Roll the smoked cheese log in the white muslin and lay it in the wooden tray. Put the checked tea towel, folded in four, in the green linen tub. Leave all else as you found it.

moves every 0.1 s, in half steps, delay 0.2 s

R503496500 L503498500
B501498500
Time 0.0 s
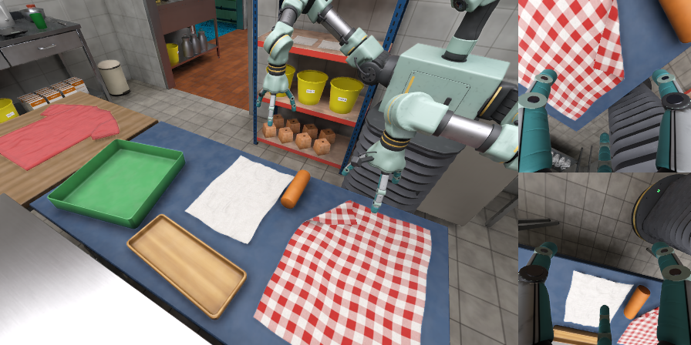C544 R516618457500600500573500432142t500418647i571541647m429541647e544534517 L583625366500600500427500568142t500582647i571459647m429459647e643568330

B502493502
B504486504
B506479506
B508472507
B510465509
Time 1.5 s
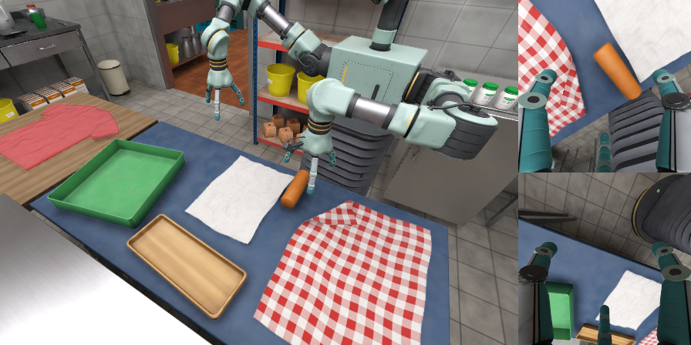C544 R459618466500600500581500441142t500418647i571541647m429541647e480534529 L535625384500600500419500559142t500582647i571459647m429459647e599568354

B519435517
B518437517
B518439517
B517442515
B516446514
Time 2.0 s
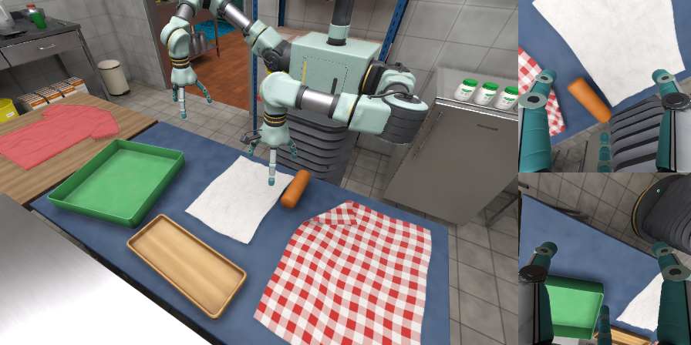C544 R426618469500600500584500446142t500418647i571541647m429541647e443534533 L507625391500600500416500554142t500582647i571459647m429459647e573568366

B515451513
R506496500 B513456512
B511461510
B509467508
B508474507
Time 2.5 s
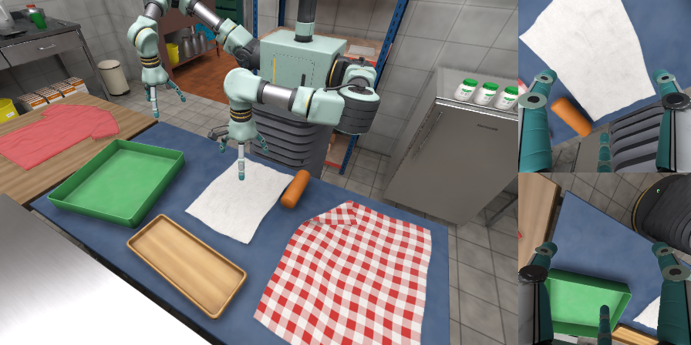C544 R402618470501600500587500450142t500418647i571541647m429541647e416534534 L486625395500600500413500550142t500582647i571459647m429459647e554568373

B506481505
B503488503
hold
hold
hold
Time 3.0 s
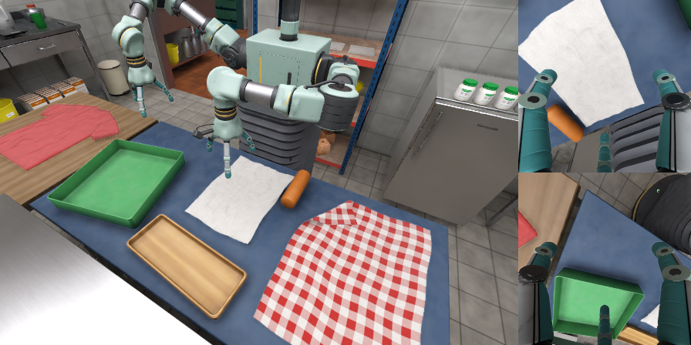C544 R393618470501600500587500451142t500418647i571541647m429541647e406534535 L479625397501600500413500549142t500582647i571459647m429459647e547568376

hold
hold
hold
hold
hold
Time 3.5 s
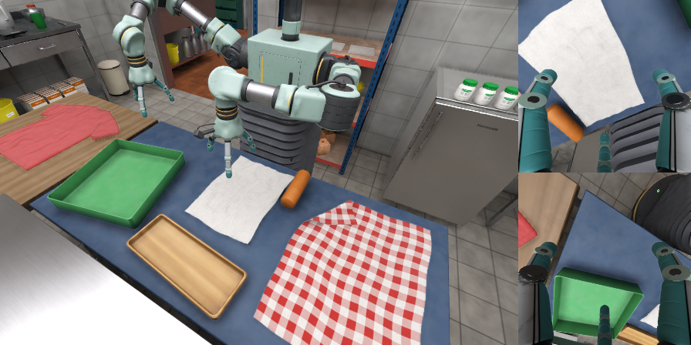C544 R393618470500600500587500451142t500418647i571541647m429541647e406534535 L479625397500600500413500549142t500582647i571459647m429459647e546568376

hold
R528496483500472500500t500508500i493496500m507496500 L538502495t500492500i493504500m507504500
R550498463500446500500t500512500i490494500m510494500 L573506490t500488500i489506500m511506500
R569498448500426500500t500511500i490495500m510495500 L600510485t500489500i490506500m510506500
R575496442499422501500t500508499i491495499m509495499 L605510485t500491500i491505500m509505500
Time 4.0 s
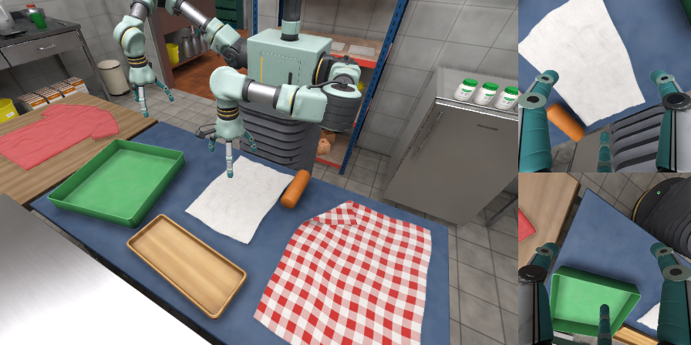C544 R397618467501600500593500464132t500426647i564537647m436537647e406533532 L484625396500600500413500549133t500575647i564463647m436463647e551569375

R575496445499422501500t500506500i491495500m509495500 L605510485t500494500i496502500m504502500
R572498448500422500500t500505500i491494500m509494500 L602510488t500495500i496502500m504502500
R569498448500424500500t500506500i490494500m510494500 L600510487t500496500i497502500m503502500
R569498448499426499500t500507500i490494500m510494500 L598512486t500497501i489507501m511507501
R567498449499428499500t500508500i490494500m510494500e503496432 L595514486t500502500i498501500m502501500
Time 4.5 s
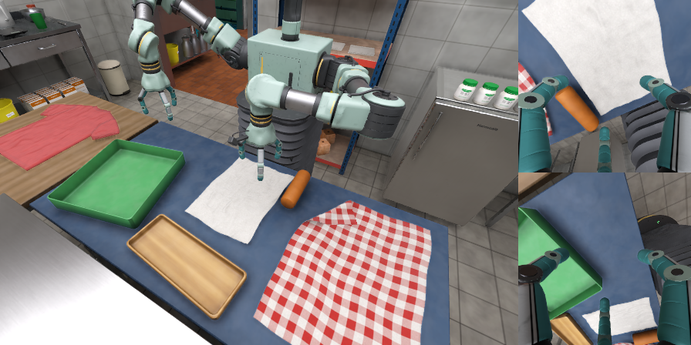C544 R413618454500600501597500524103t500437647i550529647m450529647e407529518 L507628393500600500413500549112t500564647i556468647m444468647e574571371

R564498452499430499500t500508500i490494500m510494500e496510439 L594516487t500496500i493504500m507504500
R561496455500432500500t500508500i490494500m510494500e491518440 L590520488t500483499i480511498m520511498
R559496457500436500500t500508500i489494500m510494500e491524440 L584522488t500499499i503498499m497498499
R556498457500438500500t500508500i495497500m505497500e494522440 L581524488
R551498461499444499500t500511500i495497500m505497500e494524443 L574522489500498500500
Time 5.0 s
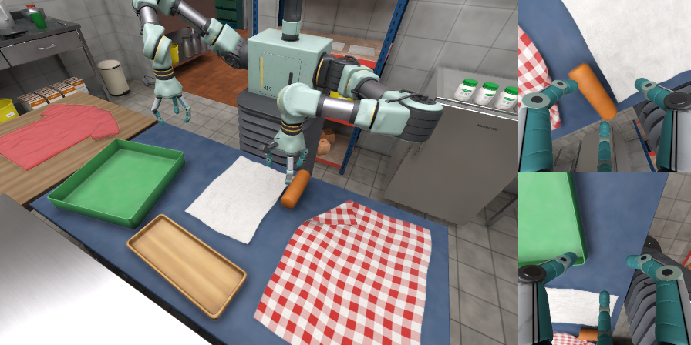C544 R426618444500600501574500568075t500448647i537521647m463521647e407529507 L526632390500600500413500549082t500553647i541476647m459476647e592573372

R535498473499462499500t500512500i496498500m504498500e496518460 L551514494
Rt500508500i499499500m501499500e497512479 L526506498
Rt500508498i488493496m512493496
Rt500503500i499500500m501499500
Rt500507499i492495498m509495498
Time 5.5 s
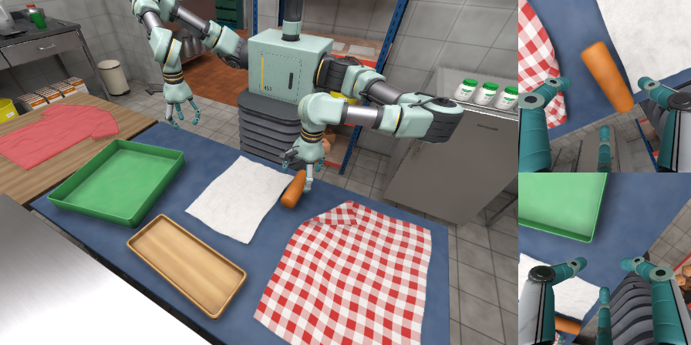C544 R434618437500600500549500587055t500463647i530517647m470517647e406533497 L538636388500600500412500548107t500562646i553469646m447469646e607576376

Rt500501501i505503502m496503502
R503498503i504502501
Rm495503501 L501496501
Rt500499500 L501494504
hold
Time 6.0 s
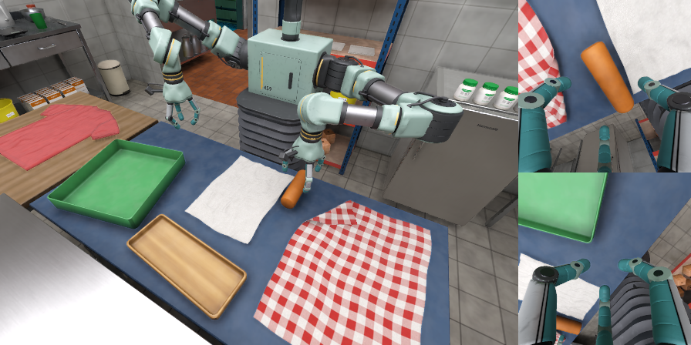C544 R434618438500600500549500587049t500467647i528516647m472516647e406533497 L538636388500600500412500548107t500562646i553469646m447469646e607576376

hold
hold
L499528501500502500500
L496556501
L496572501
L497566503
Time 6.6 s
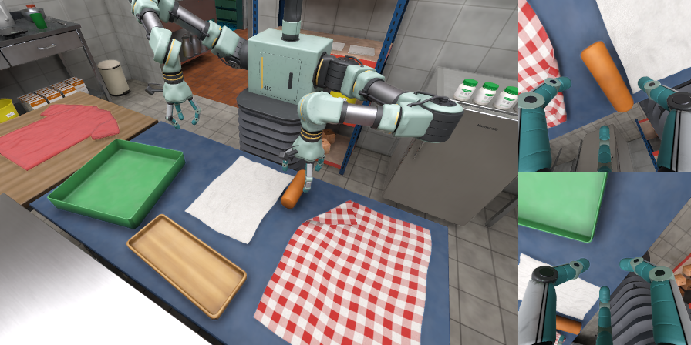C544 R434618438500600500549500587051t500466647i529517647m471517647e406533497 L538637388500600500412500548107t500562646i553469646m447469646e607576376

L500558503
L500550503t500494500i496503500m504503500
L501530501t500486500i489507500m511507500
L501514501t500488500i489507500
L501500501499500501500i489506500m511506500
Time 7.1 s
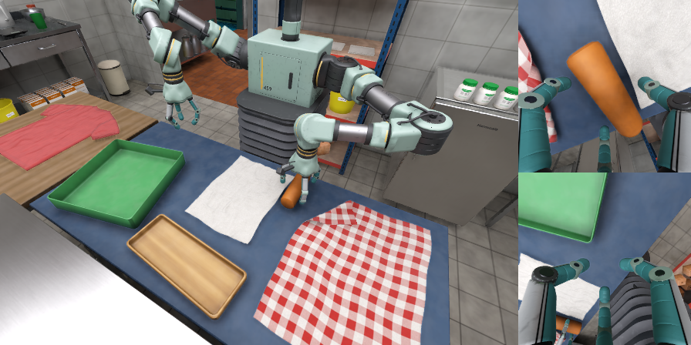C544 R434618438500600500549500587051t500466647i529517647m471517647e406533497 L537653388500600500413500549102t500558646i551470646m449470646e605586375

Lt500497500i489506500m511506500
Lt500497500i489506500m511506500
Lt500492500i490506500m510506500
Lt500488500i496503500m499500500
Lt500499500i496503500
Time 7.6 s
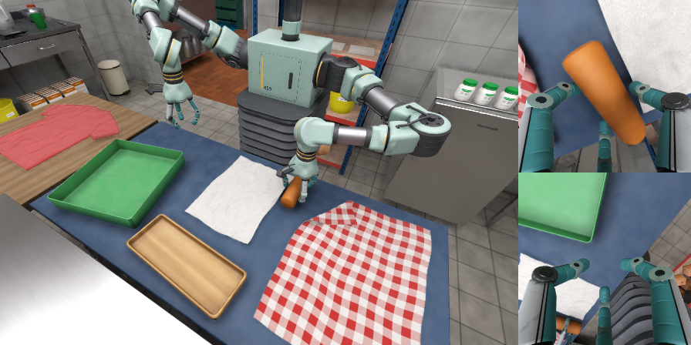C544 R434618438500600500549500587051t500466647i529517647m471517647e406533497 L537654388500600500413500549072t500548646i537479647m464479646e606586376

Lt500502500i495503500
hold
Lt500497500i497503499m503502500
Lt500491499i491506497m510506498
Lt500485498i485510495m516509496
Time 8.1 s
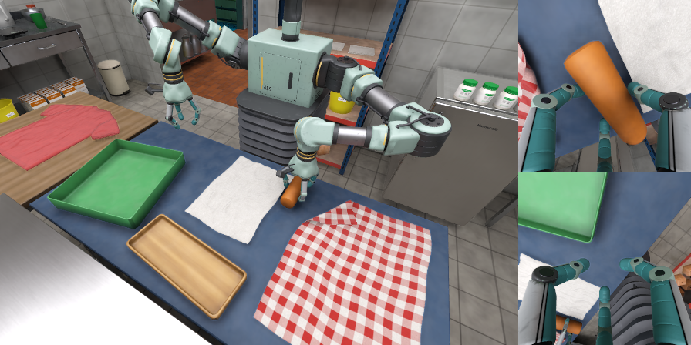C544 R434618438500600500549500587051t500466647i529517647m471517647e406533497 L537653388500600500413500549069t500546647i533480647m463479647e606586376

L499494501t500484497i483511494m516509495
L496472501500494500500t500483496i483512494m515509495
L489446499500486500500
L479432500500474500500i485513494m512509496
L472432502500464500500
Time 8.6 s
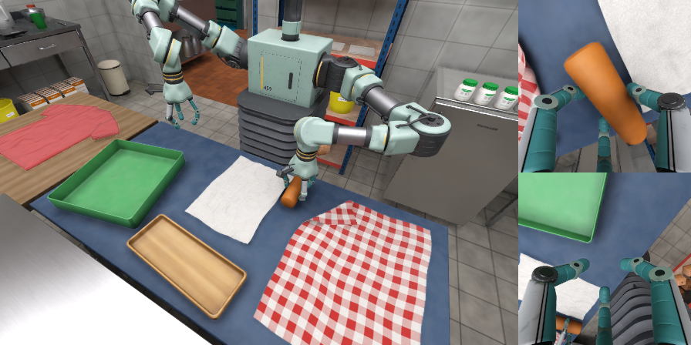C544 R434618438500600500549500587051t500466647i529517647m471517647e406533497 L537653388500600500412500548060t500543647i530480646m470482645e606585375

L463442501500452500500
L457452501500444500500
L452458501500440500500i486514494m511510496
L452460501500438500500
L452460501500436500500
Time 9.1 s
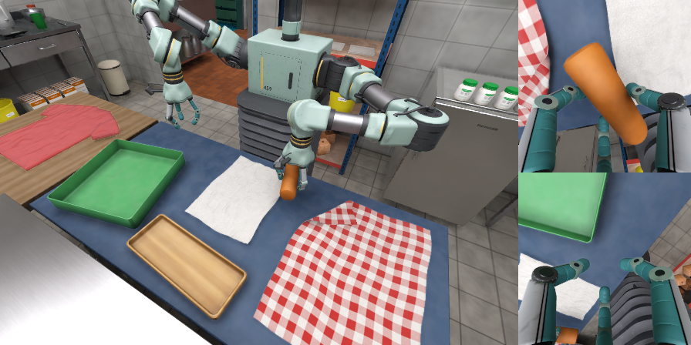C544 R434618438500600500549500587051t500466647i529517647m471517647e406533497 L529639388500600500401500515060t500543647i529480646m470481645e597580373

L456462502499440501500
L469474501499458501500i486515494
hold
L499494501
Li487515494m510510496
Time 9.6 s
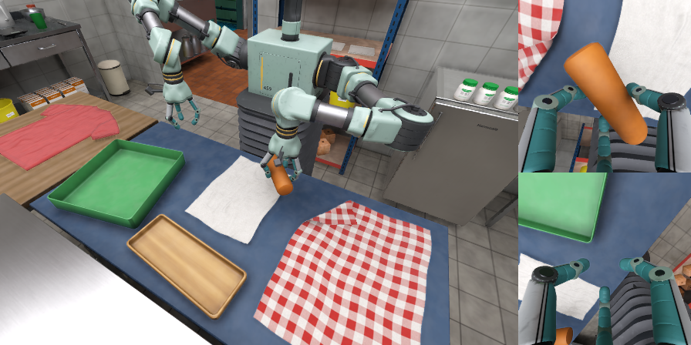C544 R434618438500600500549500587051t500466647i529517647m471517647e406533497 L520632387500600500404500474060t500543647i530481646m470482645e588578371

hold
hold
R500496503
R494496505499502501500
R487492509500504503500 Lm509510497
R481490515498508504500
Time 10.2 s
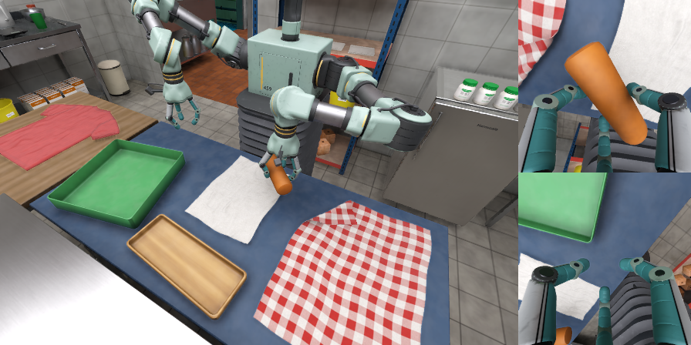C544 R434618438500600500549500587051t500466647i529517647m471517647e406533497 L520632387500600500404500473060t500544647i530481646m470482645e588578371

R474486519498510504500
R466486525497512503500
R460484531497516503500e498494542
R455482536496518504500
R453480540496520504500
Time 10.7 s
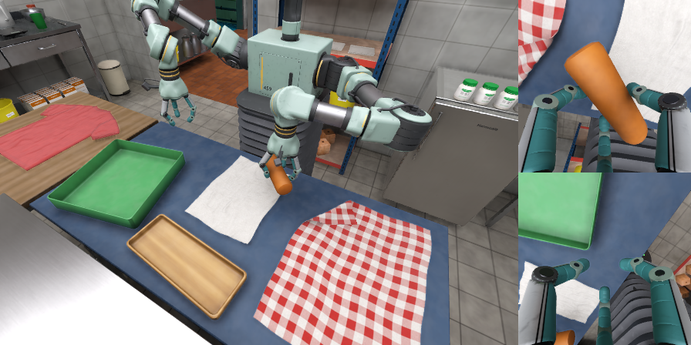C544 R429616440498600499554502584051t500466647i529517647m471517647e405533503 L520632387500600500404500473060t500544647i530481646m470482646e588578371

R451480547496522504500e497500562
R450482552494526503500e498502569 Li488516494m508510497
R449484557494528503500e500508574
R452488560494528500500e498516578
R456494565494528497500e496524579
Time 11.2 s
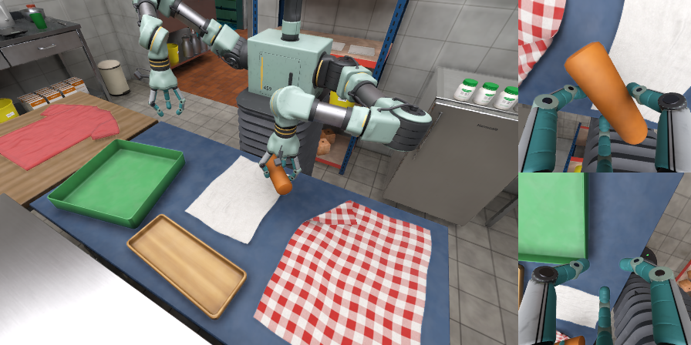C544 R418613450495600496567506574051t500466647i529517647m471517647e405532518 L520632387500600500404500473060t500544647i530482646m470482646e588578371

R462498565493528495500e498530581
R467506565493526493500e496538579
R475512561492526491500e495548578 Lm507510497
R482518557492524488500e494558573
R492526551492524485500e493566566
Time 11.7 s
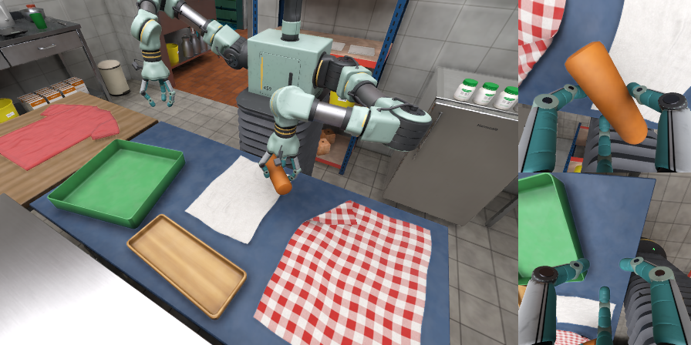C544 R407613465498600491583507555051t500466647i529517647m471517647e404541541 L519632387500600500404500473060t500544647i530482646m470483646e588578371

R501532543491520484500
R511536533491516481500 Li488515495m506509498
R520540522491512481500e489584535
R529544511492508480500e484594520
R537544499492504480500e481598512
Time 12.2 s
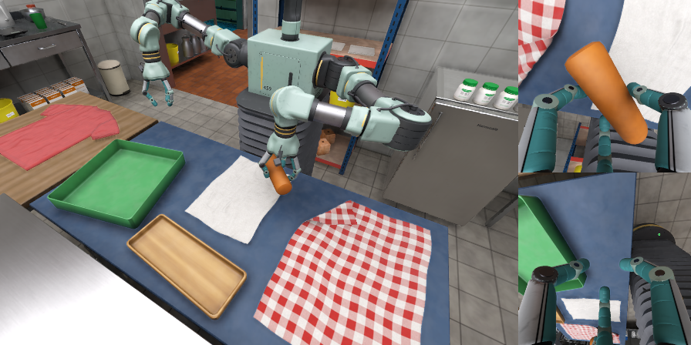C544 R406620474508598483591500541051t500466647i529517647m471517647e402558555 L519632387500600500404500473060t500545647i530482646m470483646e588578371

R544542486492500480500e479598498
R551538478494496478500e475596479
R559536470495492480500
R563530462495488483500e474590451 Le501498501
R567524458495484486500e473582438
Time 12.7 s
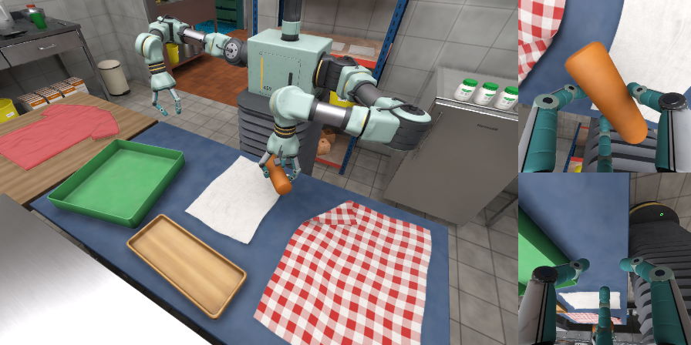C544 R414629472522595477591488539051t500466647i529517647m471517647e399575556 L519632387500600500404500473060t500545647i530482646m470483646e588578371

R569516454496480490500e473568429 Lm505510497
R570512452497478494500e474556418
R570506452499476496500e477546407
R567500455500474500500e479534403 L501494501501500501500
R566496459500474503500e482516406
